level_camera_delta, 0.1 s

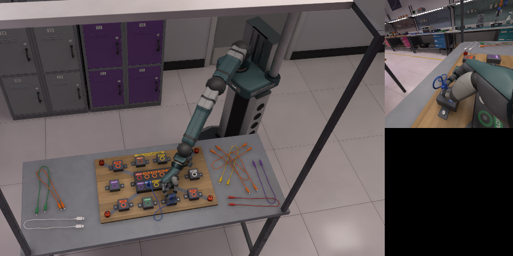R 72 1780 1028, 24 67 -70, -95 -1 -32, 4, tips 15 33 124, 16 60 124, 7 45 62. Base. Camera 1846, 8 77 63, 100 -10 0

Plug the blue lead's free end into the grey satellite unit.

R500502502500500500496t501523491i504479491m500500500 B500500500
